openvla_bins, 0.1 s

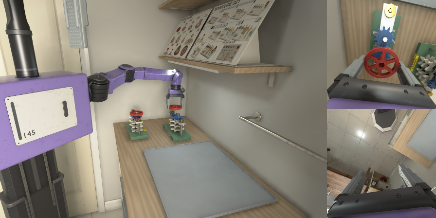R -148 -84 226, -1 95 30, 55 -25 80, 94. L 79 -16 1321, -1 95 30, -96 7 -26, 88. Base. Camera 572, 1 -95 -30

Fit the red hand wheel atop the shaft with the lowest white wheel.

128 128 128 128 128 128 255 129 130 128 128 128 128 212 128 128 128
